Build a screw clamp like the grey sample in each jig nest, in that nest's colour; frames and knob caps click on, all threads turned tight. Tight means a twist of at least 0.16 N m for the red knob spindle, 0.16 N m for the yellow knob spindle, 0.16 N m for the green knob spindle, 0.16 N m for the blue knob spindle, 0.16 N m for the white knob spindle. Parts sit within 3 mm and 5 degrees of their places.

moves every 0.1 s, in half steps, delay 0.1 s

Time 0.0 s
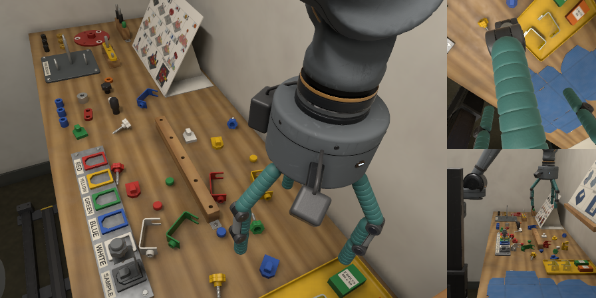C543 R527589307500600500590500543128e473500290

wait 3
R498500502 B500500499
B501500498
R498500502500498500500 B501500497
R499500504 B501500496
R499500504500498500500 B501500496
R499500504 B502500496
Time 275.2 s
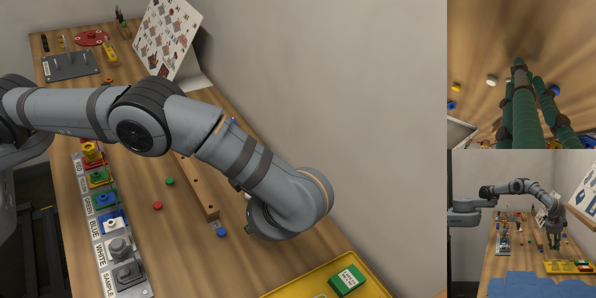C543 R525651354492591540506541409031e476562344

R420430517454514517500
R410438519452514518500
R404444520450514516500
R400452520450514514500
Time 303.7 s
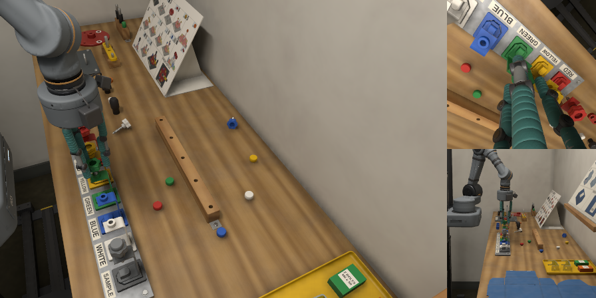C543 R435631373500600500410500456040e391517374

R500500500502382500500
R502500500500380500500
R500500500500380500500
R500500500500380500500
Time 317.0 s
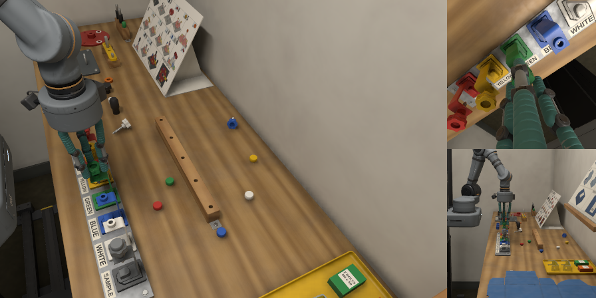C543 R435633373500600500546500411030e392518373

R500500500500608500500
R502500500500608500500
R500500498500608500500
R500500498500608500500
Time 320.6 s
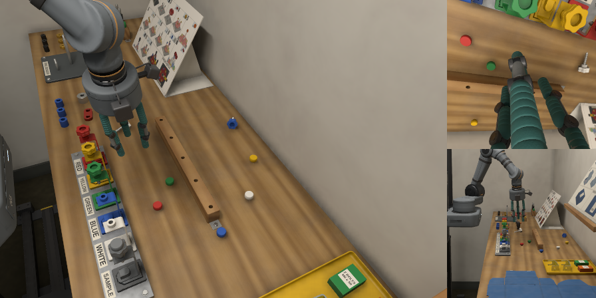C543 R457628392501598521400503492050e410522376

R580514570517426477500
R580514570516430475500
R582516568516434473500
R582516570516438473500
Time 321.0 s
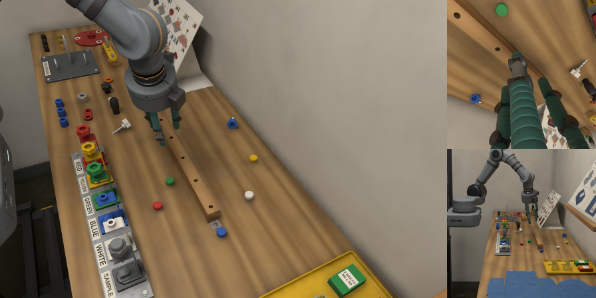C543 R474631407502595532421521443050e426529379

R582520570514440473500e564548518
R582522570514442471500e566558520
R582526572514446471500
R582530572512452472500
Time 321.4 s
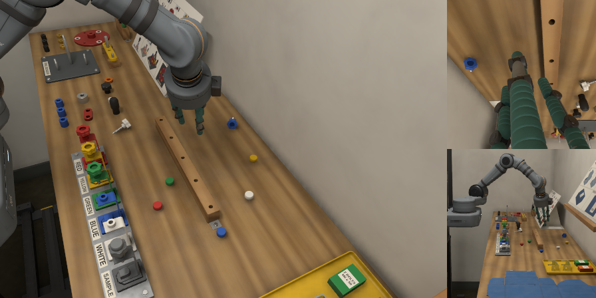C543 R492636422503591542459539418050e441541384

R584536572510458474500
R580540568511466478500
R566546560508478485500
R552548548505490491500
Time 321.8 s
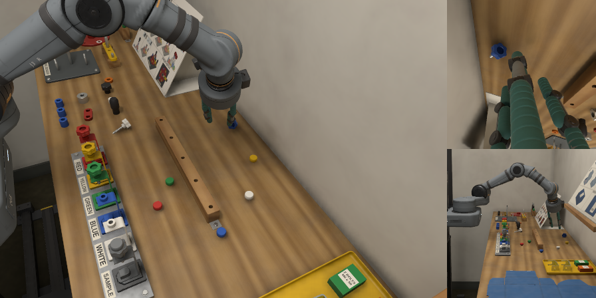C543 R509643436503587549491549413050e456555389

R532540533501500496500
R515530518500506500500
R503516508
hold
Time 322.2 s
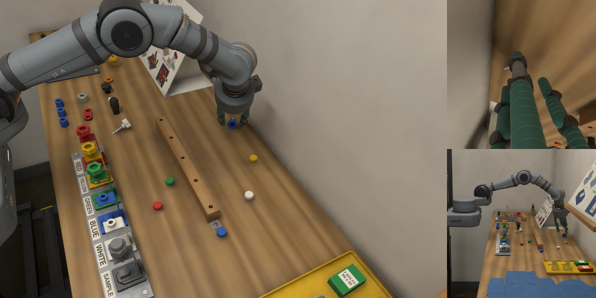C543 R514651442503587549493549413050e460561392

hold
hold
R499508508500502500500
R498518514500502500492
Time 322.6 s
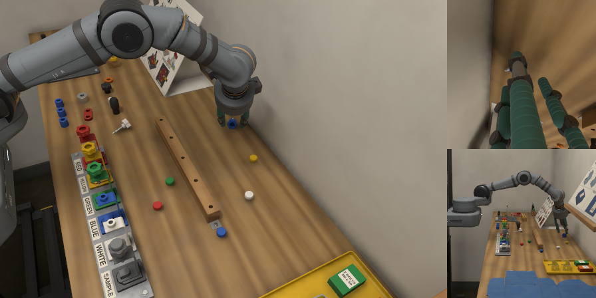C543 R515651443504587549492549413050e460562392

R497528521500502500500
R502532522
R501532520
R503528516
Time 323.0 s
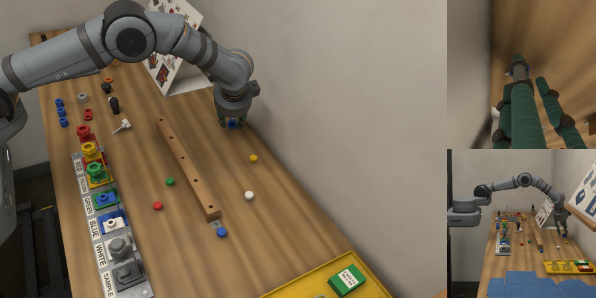C543 R514657446505587549491549413042e461565394

R502518510
R501510504502500500460
R500504502502500500460
R500500500500500500460
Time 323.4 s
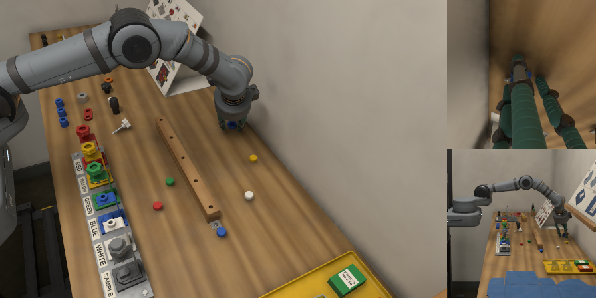C543 R515661449505587549491550414042e462569396

R500500502500500500462
hold
hold
hold
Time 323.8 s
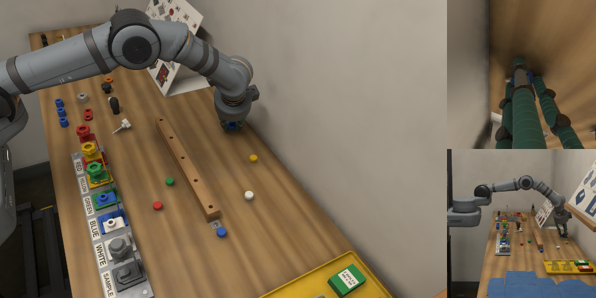C543 R515661449505587550491550414032e462569396

hold
R500498500
R499478496496500499500
R495456493492500499500
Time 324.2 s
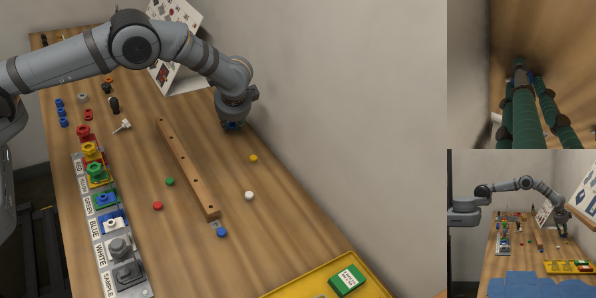C543 R515661449505587550491550414032e462569396

R480436477480500503500
R467426457468500505500
R454426439458500505500
R442434428454500505500e452440514
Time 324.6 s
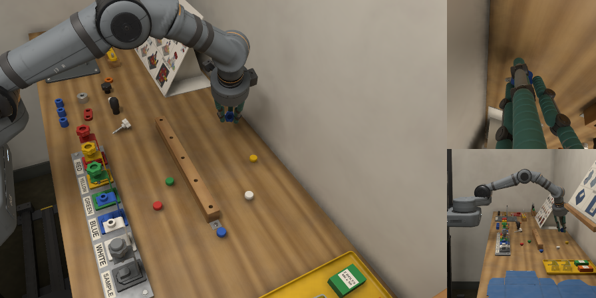C543 R511649444504592538491538408031e457557397

R437444421452500506500
R436450415452500506500
R433456411455500507500
R429460410455500507500
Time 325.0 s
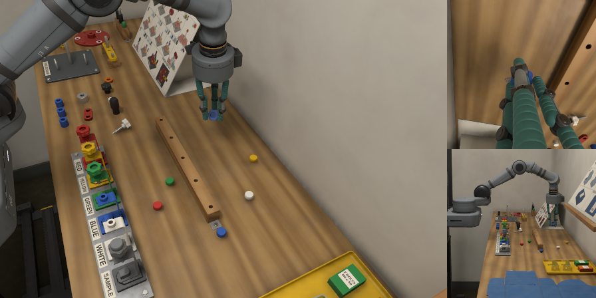C543 R498636428502600506490506401031e446544399

R427462410457500507500
R427466410456500505500
R426470407458500505500
R426472405459502507500
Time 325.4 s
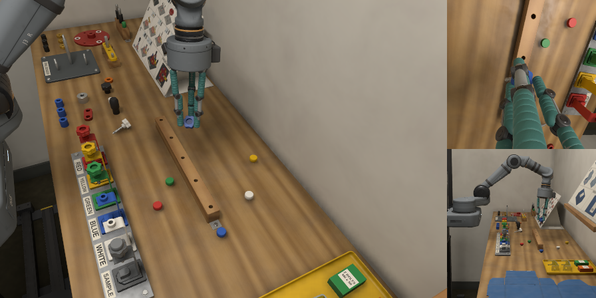C543 R483627409498597476490476403031e436536399

R424474405459502507500
R424476407461500506500
R424478405462500506500
R422480405464502506500e456488493
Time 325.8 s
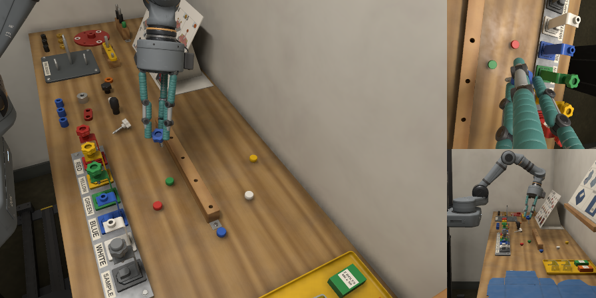C543 R467622389496587450491450414031e426531398

R422484405468502503500
R422488407472500502500
R430498416480500503500
R444510432
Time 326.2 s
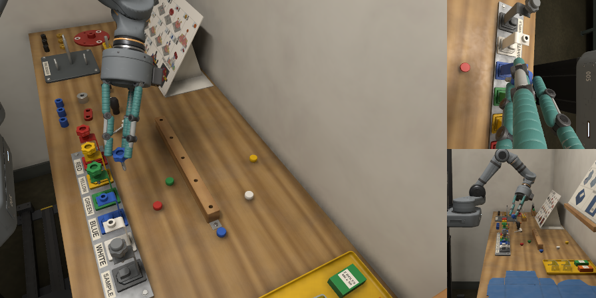C543 R451618369494573432492432427031e416527395

R467520461
R488526486
R496518499
hold
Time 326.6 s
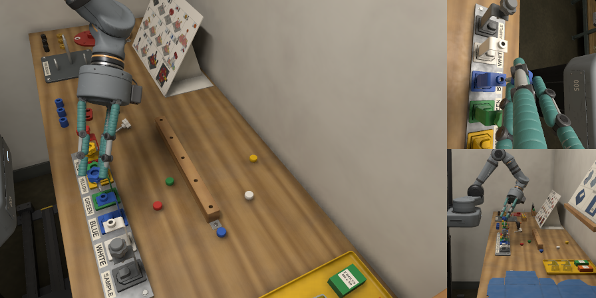C543 R443622359493570429492429430031e413526392

R498500500
hold
R502502500500500500507
R502506500
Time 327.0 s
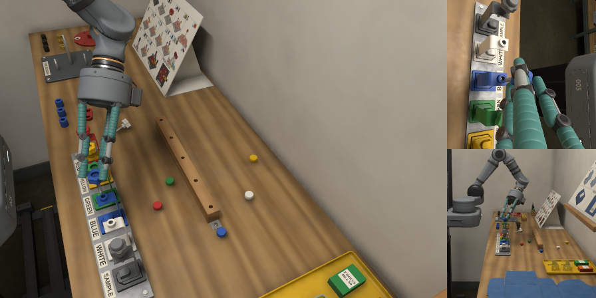C543 R443623359493571430492429430031e413526393

R502508498
R502510498
R502510498
R502512500
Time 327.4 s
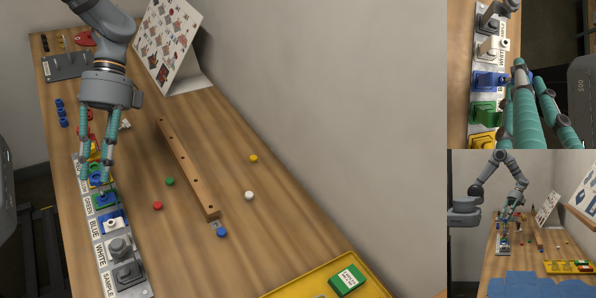C543 R443624359493571429492429430032e415527393

R500510500
R500508500
R500506500
R500500500
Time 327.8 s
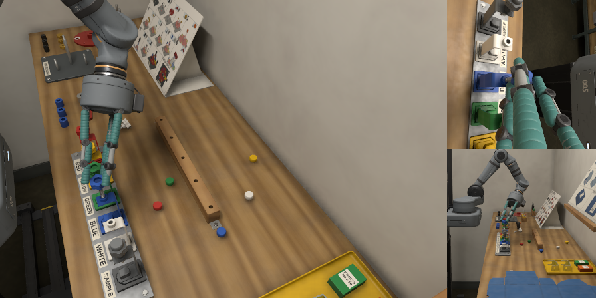C543 R443626359493570429492429430032e416528394

hold
hold
hold
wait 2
R500500500500500500511
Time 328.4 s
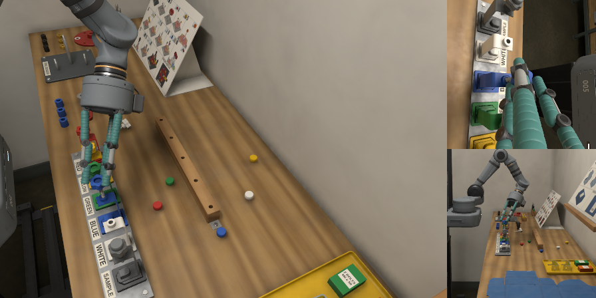C543 R443626359493571430492429430032e416528394

hold
hold
hold
hold
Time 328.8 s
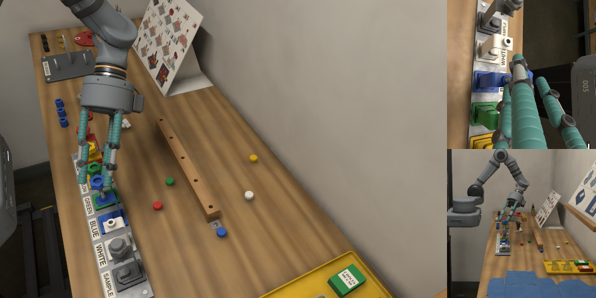C543 R443626359493571430492429430043e416528394

R501492508502502500500
R502478522504502497507
R503474522515508492500
R500480510532518483500
